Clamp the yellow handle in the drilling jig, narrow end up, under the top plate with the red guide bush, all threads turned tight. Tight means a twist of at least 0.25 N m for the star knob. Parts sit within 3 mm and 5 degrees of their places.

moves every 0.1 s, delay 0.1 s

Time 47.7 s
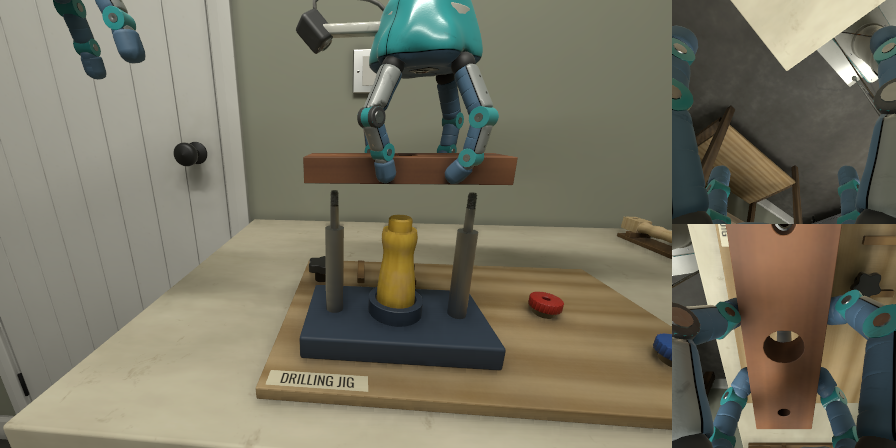C517 R517509316500600500577500564061t500463622i537500622m500537622r463500622e581436288 L445487306499600500600501505126t500573623i573500623m500427623r427500623e384452274

L500497498
hold
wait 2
R500502499
R501507499
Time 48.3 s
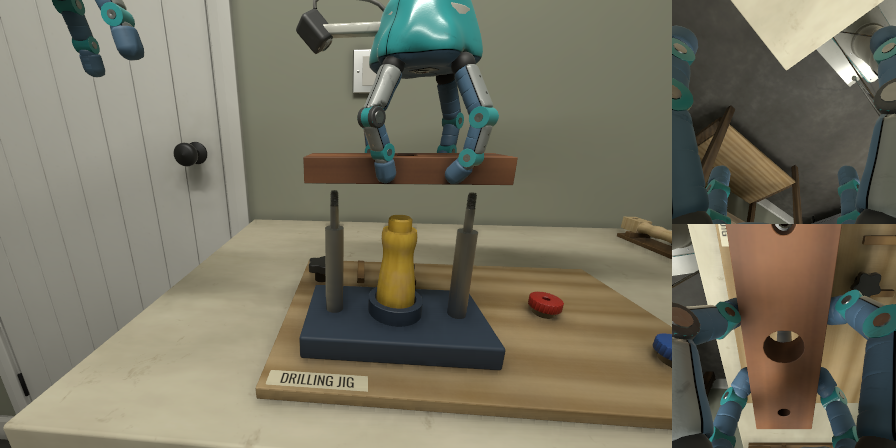C517 R517509316500600500577500564061t500463622i537500622m500537622r463500622e581436288 L445486306499600500600501505126t500573623i573500623m500427623r427500623e384452274

R501509499
R500506499
R499502499
R500500499
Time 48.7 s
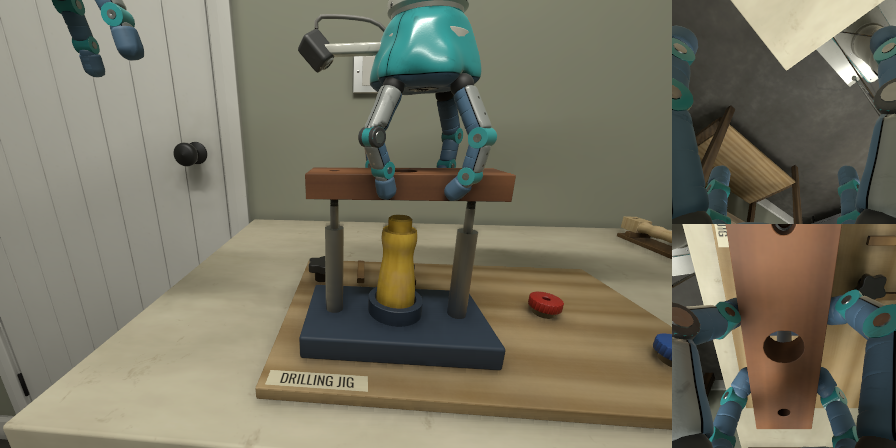C517 R517512316500600500577500564061t500463622i537500622m500537622r463500622e581438289 L445486306499600500600501505126t500573623i573500623m500427623r427500623e384452274

hold
hold
R500503499
R500508499
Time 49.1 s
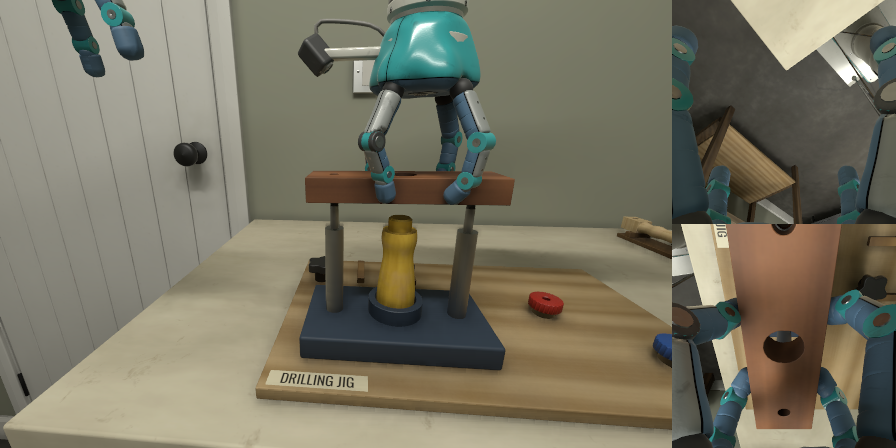C517 R517513316500600500577500564061t500463622i537500622m500537622r463500622e581438289 L445486306499600500600501505126t500573623i573500623m500427623r427500623e384452274

R500510499
R500510499
R500510499
R500509499
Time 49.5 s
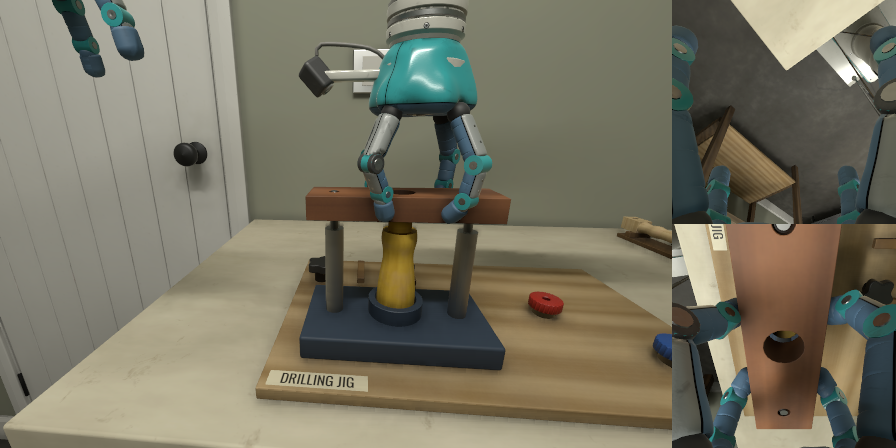C517 R517518316500600500577500564061t500463622i537500622m500537622r463500622e580440290 L445486306499600500600501505126t500573623i573500623m500427623r427500623e384452274

R500505499
hold
hold
Rt500517495i476500492m500475492r524500492
Rt500500499i499500500m500499500r501500500
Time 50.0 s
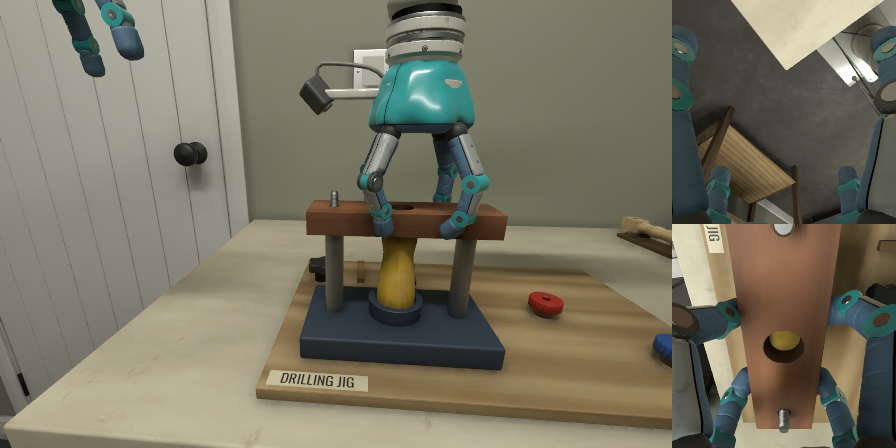C517 R517520316500600500577500564062t500462622i538500622m500538623r462500622e580442291 L445486306499600500600501505126t500573623i573500623m500427623r427500623e384452274

Rt500499500i501500500m500501500r499500500
Rt500498500i502500500m500502500r498500500
Rt500497500i503500500m500503500r497500500
hold
Rt500498500i502500500m500502500r498500500
hold
R501491499
R504476500i501500500m500501500
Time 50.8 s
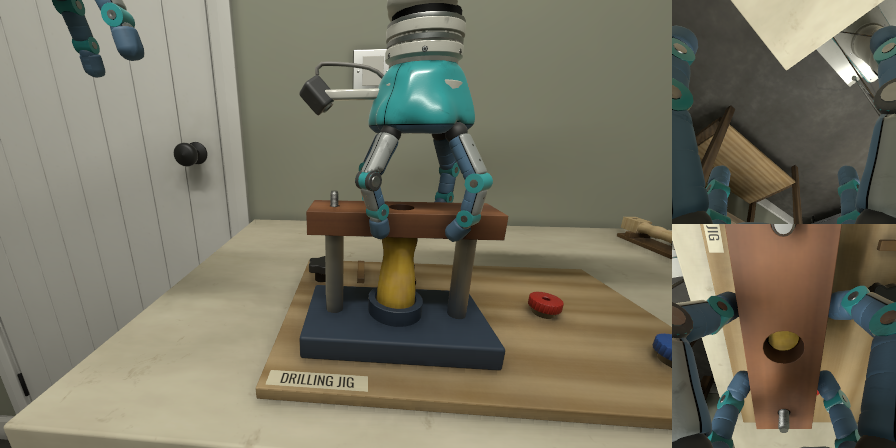C517 R517520316500600500577500564071t500458622i542500622m500542623r458500622e580442291 L445486306499600500600501505126t500573623i573500623m500427623r427500623e384452274

R515470502500502500500t500505501i495500501m500495501r505500501
R532474504500503500500e527487487
R545482506500504500500e535491485
R550490508500505500500t500504500i495500500m500495500r505500500e538498485
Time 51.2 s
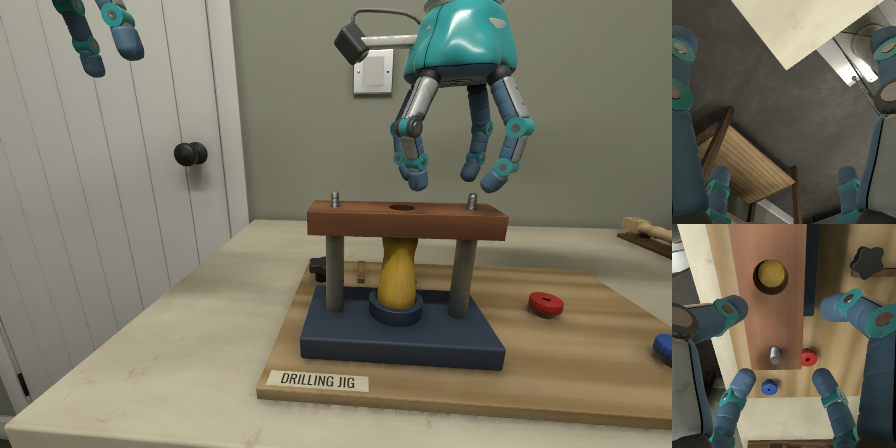C517 R527510318500600500579500562063t500462623i539500623m500539623r461500623e587437287 L445487306499600500600501505126t500573623i573500623m500427623r427500623e384452274

R551499509500505500500t500505499i492500498m500491498r508500498e537504486
R551506508500504500500t500519494i473500490m500473490r527500490e535507486
R546517507500504500500t500503500i495500499m500494499r505500499e529511490
R537530506500504500500t500497502i505500502m500505502r495500502e522516495
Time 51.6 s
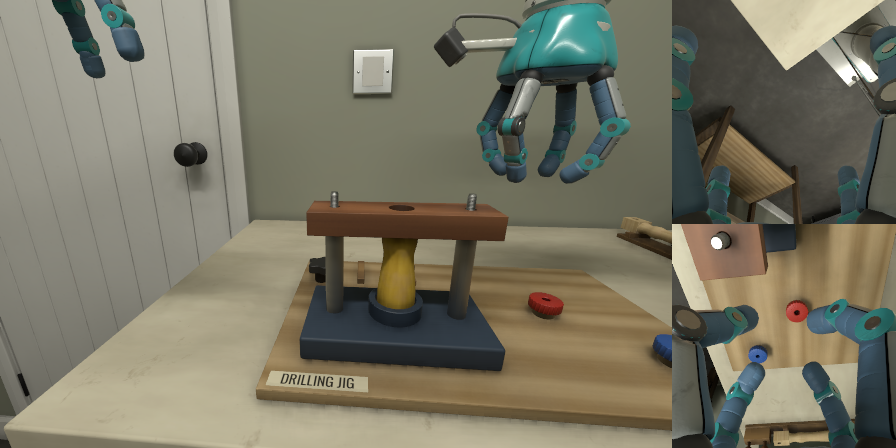C517 R549511321500600500583500556036t500473620i523500619m500523619r477500619e603438280 L445487306499600500600501505126t500573623i573500623m500427623r427500623e384452274

R526541505e512519502
R514547503500501499500t500496501
R505545501
R501537499
